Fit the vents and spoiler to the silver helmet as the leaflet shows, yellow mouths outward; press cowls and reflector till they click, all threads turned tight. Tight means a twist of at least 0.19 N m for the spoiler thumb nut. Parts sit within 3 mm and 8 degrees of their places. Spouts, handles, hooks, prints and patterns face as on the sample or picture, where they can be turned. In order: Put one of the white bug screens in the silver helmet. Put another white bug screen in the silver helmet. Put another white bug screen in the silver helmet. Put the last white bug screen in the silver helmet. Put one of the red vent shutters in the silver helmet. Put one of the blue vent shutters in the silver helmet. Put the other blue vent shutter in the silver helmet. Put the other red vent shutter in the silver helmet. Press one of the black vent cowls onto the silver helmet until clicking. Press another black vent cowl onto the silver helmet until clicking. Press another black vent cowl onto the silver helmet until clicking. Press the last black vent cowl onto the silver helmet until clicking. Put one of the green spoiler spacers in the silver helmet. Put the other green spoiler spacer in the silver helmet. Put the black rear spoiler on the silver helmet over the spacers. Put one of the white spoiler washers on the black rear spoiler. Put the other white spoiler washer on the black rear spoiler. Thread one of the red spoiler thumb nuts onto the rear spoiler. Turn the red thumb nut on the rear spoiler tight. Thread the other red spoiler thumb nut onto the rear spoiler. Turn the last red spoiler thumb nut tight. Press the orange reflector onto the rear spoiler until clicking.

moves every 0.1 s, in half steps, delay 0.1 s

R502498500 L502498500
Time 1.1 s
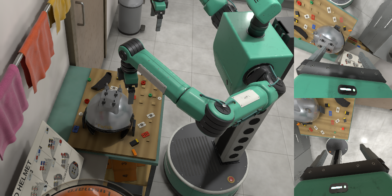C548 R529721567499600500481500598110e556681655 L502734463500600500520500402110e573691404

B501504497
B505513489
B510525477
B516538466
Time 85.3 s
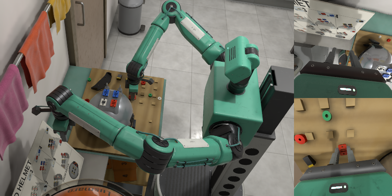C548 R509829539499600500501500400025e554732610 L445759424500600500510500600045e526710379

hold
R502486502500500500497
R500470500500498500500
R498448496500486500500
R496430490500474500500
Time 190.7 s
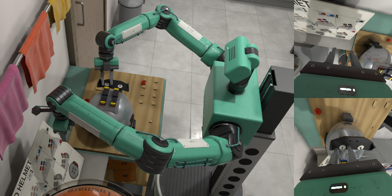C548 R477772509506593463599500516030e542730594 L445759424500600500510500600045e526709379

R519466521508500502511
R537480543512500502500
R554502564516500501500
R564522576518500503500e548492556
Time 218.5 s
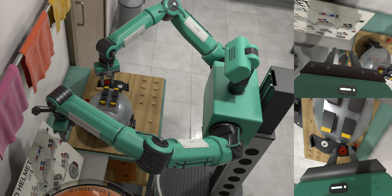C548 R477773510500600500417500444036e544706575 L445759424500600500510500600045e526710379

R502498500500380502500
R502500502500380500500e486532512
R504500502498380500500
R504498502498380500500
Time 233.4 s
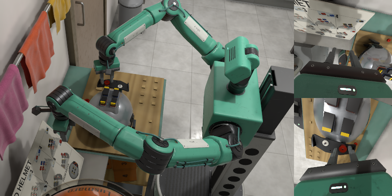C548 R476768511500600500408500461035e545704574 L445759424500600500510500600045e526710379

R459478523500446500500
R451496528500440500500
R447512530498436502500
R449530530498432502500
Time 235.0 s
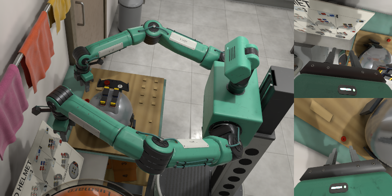C548 R446805525500600500572500431041e528742571 L445759424500600500510500600045e526709379

R508560502500444500500
R508550500498456500500
R506538502498468500500
R504524502500480502500
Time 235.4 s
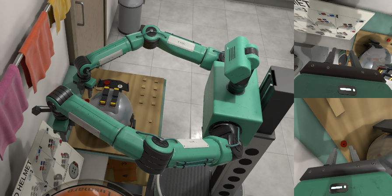C548 R447817525501600500592499462041e527748572 L445759424500600500510500600045e526709379

R504516500500490502500
R502506500500496500500
R502502502
hold
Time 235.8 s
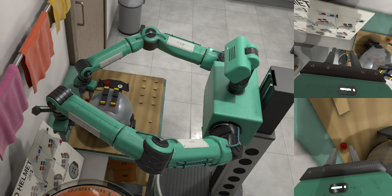C548 R447820525500600500595500469041e527749572 L445759424500600500510500600045e526709379

hold
hold
R506510500
R508522500
R508530500
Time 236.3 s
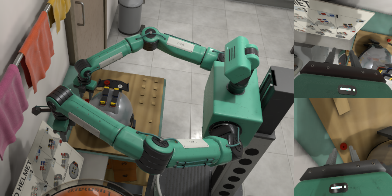C548 R448822525500600500595500469041e527751572 L445759424500600500510500600045e526709379

R506530502
R504522500
R502510500
hold
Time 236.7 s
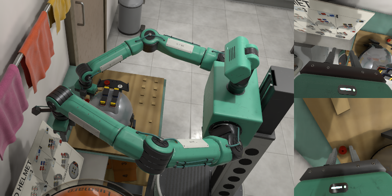C548 R448827525500600500595500469041e527753572 L445759424500600500510500600045e526709379

hold
R502498502500502500479
hold
hold
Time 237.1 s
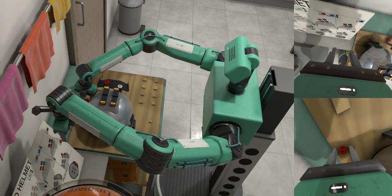C548 R448828525500600500595500468025e527753572 L445759424500600500510500600045e526709379

hold
hold
R504498500500500502494
hold
hold
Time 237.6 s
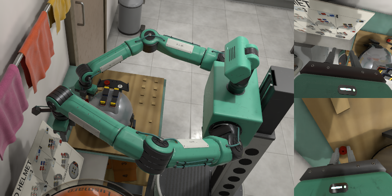C548 R448828525500600500595500468025e527753572 L445759424500600500510500600045e526709379

hold
R502486502
R502470502500496500500
R500442504500478500500e500474494
R498418506498458500500e502464496
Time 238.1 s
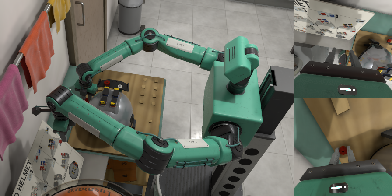C548 R448824525500600500596500470025e528750573 L445760424500600500510500600045e526710379

R496400506498444500500e502460494
R498390508500434500500
R502386504500430500500
R510386500500428500500
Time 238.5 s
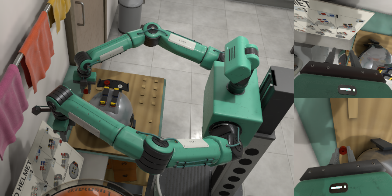C548 R447803526500600500599500513025e529740573 L445759424500600500510500600045e526709379

R520390493500430500500
R530392489500430500500
R541398481498428500500
R553406474498428500500
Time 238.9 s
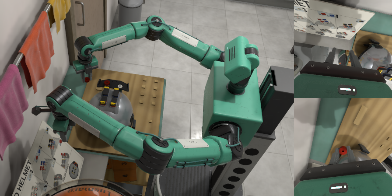C548 R452780524500600500580500560025e532730574 L445759424500600500510500600045e526709379

R567418470500430500500
R577430466500430500500e521462515
R589446465500430500500
R595462465500430498500
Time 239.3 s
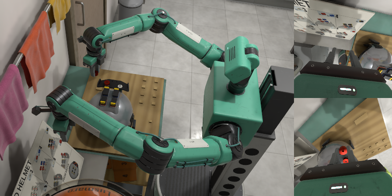C548 R466764517499600500540500592025e537722580 L445760424500600500510500600045e526710379

R597484469498436498500
R591500471498442498500
R577516478498456500500
R561526482500468500500e505510518
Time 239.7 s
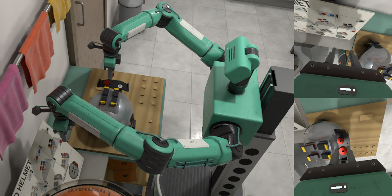C548 R485761511500600500495500600025e541722586 L445759424500600500510500600045e526710379

R540530489500482498500
R524526495500490498500
R512520500
R504514500
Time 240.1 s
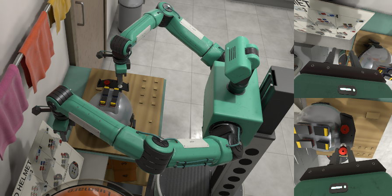C548 R492767509500600500483500599025e541724588 L445759424500600500510500600045e526710379

R502508500
hold
hold
hold
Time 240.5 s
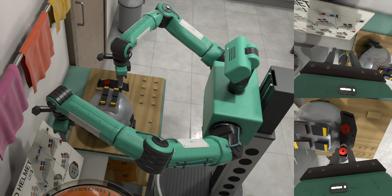C548 R492769509500600500483500599025e541724588 L445759424500600500510500600045e526709379

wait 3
R502500502
R504504502
R504508502
R502508502
R502506502
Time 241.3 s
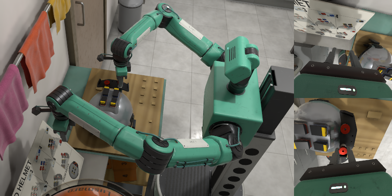C548 R492771509500600500483500599025e541725589 L445759424500600500510500600045e526709379

R502504502
R504506500
R504506500
R502506500
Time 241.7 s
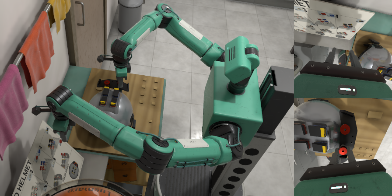C548 R492772509500600500483500599025e540726589 L445759424500600500510500600045e526709379

R502504502
R504504502
hold
hold
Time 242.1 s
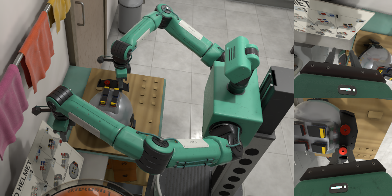C548 R492773509500600500483500599025e540726589 L445759424500600500510500600045e526709379

R502500502500528500500
R502500502500558500500e504488498
R504502502500588500500
R504502502500604500500
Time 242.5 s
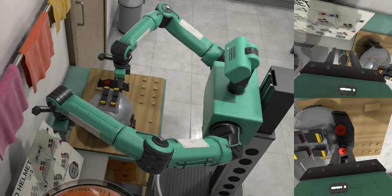C548 R492773509500600500520500598025e541724589 L445759424500600500510500600045e526710379

R504500502500614500500e508476494
R504500502502616500500
R504500500502614500500
R504500500502614500500e508472490
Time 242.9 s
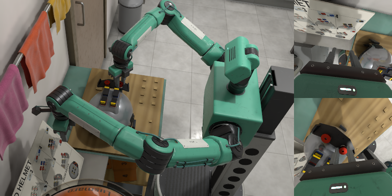C548 R492773509499600500586501552025e543718588 L445759424500600500510500600045e526710379

R504502500500614500500
R504502500500616500500e510470486
R504500500502616498500
R504500500502614498500
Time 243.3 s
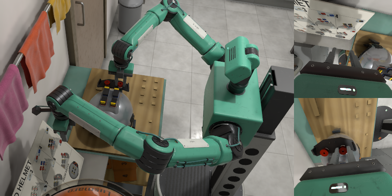C548 R492773509499600500596501471025e546711586 L445759424500600500510500600045e526710379

R504500500502614500500e509468482
R504500500500614500500
R504500498500616500500
R504500498502616498500e511466474
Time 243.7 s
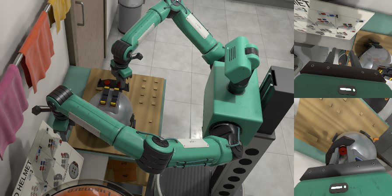C548 R493773509500600500543501410025e549705583 L445759424500600500510500600045e526710379

R502500498502614498500
R502500498502614498500
R502500500502616500500e513466470
R502500500502616500500
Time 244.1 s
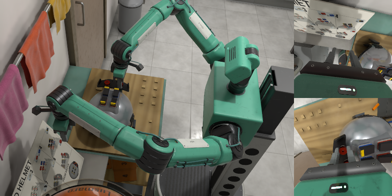C548 R493773509500600500462500407025e552697578 L445759424500600500510500600045e526710379

R502500500502614498500
R502500500502614498500e509476470
R502500500502614498500e501488480
R502500500502612498500e496500490
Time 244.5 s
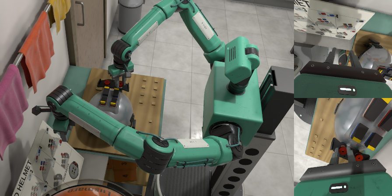C548 R493773509500600499406500465025e556691573 L445759424500600500510500600045e526710379

R502500500502594498500
R502500500500572498500
R502500500500540498500
R502500500500514498500
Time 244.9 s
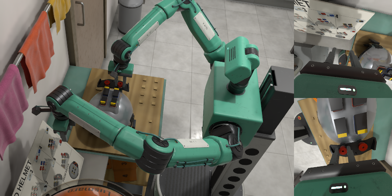C548 R492773509500600500402500517025e557689570 L445759424500600500510500600045e526710379

R502500500500502498500
hold
R502500500500500498511
R504500500
